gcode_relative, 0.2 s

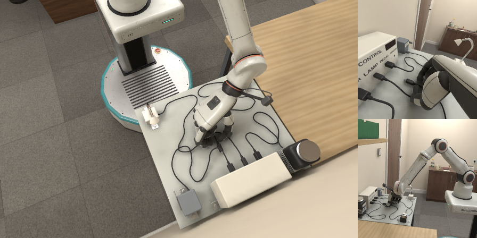R 689 45 798, 42 -2 -91, -6 -100 0, 7, tips 25 47 154, 25 87 156, 9 62 106, -14 57 94, -30 55 85. Base. Camera 828 -164 1537, -34 17 -92, 45 89 0

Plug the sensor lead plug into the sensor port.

G91 G1 X0.0 Y0.0 Z0.0 A0.0 B0.0 C0.0 S0.4
M100 (thumb) -0.3 4.3 0.0
M100 (index) 0.9 -5.5 0.1
